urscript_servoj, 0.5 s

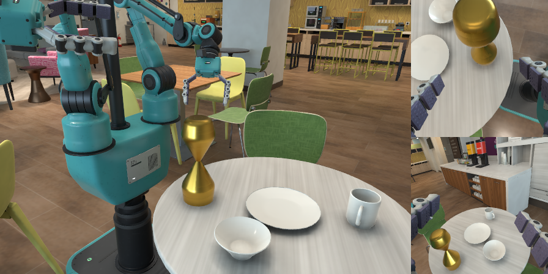R joints 55 16 104 83 110 110, 473 -393 1287, 57 82 -11, 74 -56 -37, 116. L joints 2 -25 115 33 75 112, 349 53 1032, 28 -52 -81, -88 -47 0, 116. Torso joints 109. Camera 909 -752 1311, -53 76 -37, 82 57 1
servoj([0.9575, 0.2834, 1.8163, 1.4552, 1.9184, 1.9135]) # right
rq_move(0) # right
servoj([0.0378, -0.4375, 2.0048, 0.5842, 1.3067, 1.9465]) # left
rq_move(0) # left
set_torso([0.109])

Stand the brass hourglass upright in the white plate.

servoj([0.9584, 0.2827, 1.8163, 1.4559, 1.9198, 1.9132]) # right
servoj([-0.2955, -0.0876, 2.3401, 0.4806, 1.1357, 2.2509]) # left
